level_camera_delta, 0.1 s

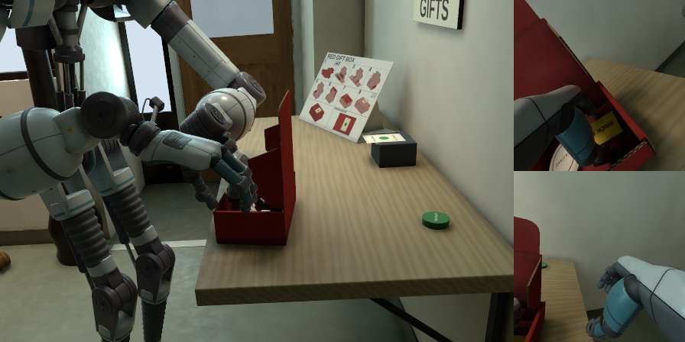R -75 344 755, 40 91 13, 79 -27 -56, 70, tips 21 12 153, 30 103 154, 5 103 154. L -32 494 950, 0 100 0, -96 0 28, 40, tips 21 -17 153, 22 -99 154, 9 -54 92. Base. Camera 517, -2 36 93, 100 7 0

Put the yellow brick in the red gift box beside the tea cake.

R501500500500500500501t500499500i500500500m500500500 L501464500500500501482t501487499i501513499m500501496 B500500500
